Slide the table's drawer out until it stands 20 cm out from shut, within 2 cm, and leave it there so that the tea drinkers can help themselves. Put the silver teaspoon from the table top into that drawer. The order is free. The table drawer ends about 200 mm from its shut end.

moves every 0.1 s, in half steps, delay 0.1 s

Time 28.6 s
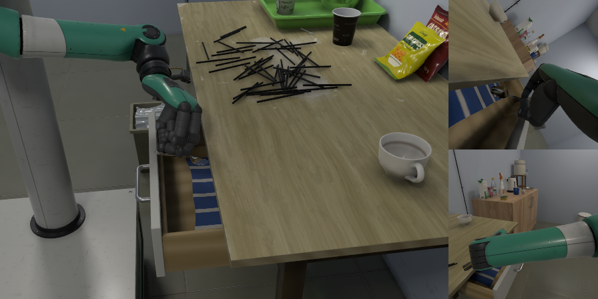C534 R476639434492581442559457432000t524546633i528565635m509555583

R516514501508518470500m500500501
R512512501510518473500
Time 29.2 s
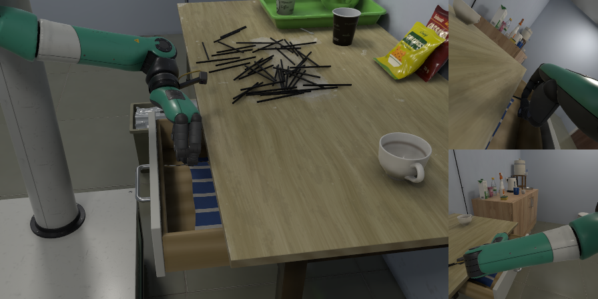C534 R482644435509587451528451417000t524546633i528565635m509555583

R506518498523512479500
R504524496529510484500
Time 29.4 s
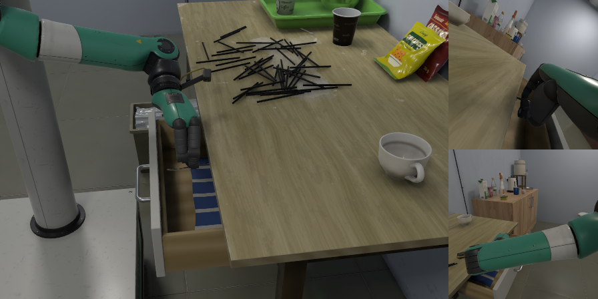C534 R483646435514589457518455412000t524546633i528565635m509555583

R502530494533506490500
R500534494532502496500i500498499
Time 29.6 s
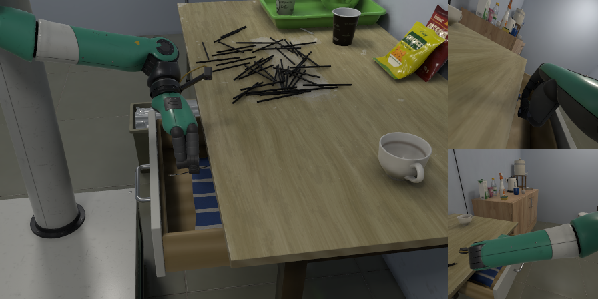C534 R484649435518593467512464407000t524546633i528565635m509555582

R500536494532498500500
R500536496528494502500
